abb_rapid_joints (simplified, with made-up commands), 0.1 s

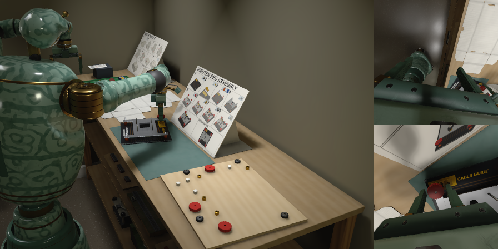R joints 100 11 -105 49 -109 94 -119, 643 -121 42, 0 0 -100, -79 -62 0, 49. L joints 142 55 -118 108 149 -109 135, 463 286 239, 0 0 -100, 78 -62 0, 110. Torso joints 259. Base. Camera -659 -1074 720, 78 48 -41, 53 -85 1
T_ROB_R: MoveAbsJ [100.3,10.5,-104.6,48.7,-108.6,93.8,-119.1], v10, fine, tool0;
T_ROB_R: g_MoveTo 48.7;
T_ROB_L: MoveAbsJ [142.5,54.5,-118.3,108.4,148.6,-108.9,134.6], v10, fine, tool0;
T_ROB_L: g_MoveTo 110.0;
Set_torso [258.9];
Set_base [0.0,0.0,0.0];

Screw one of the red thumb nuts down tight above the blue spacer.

T_ROB_R: MoveAbsJ [100.8,10.5,-105.9,48.8,-107.1,92.8,-139.3], v60, fine, tool0;
T_ROB_R: g_MoveTo 8.7;
Set_base [-0.1,-0.2,0.0];
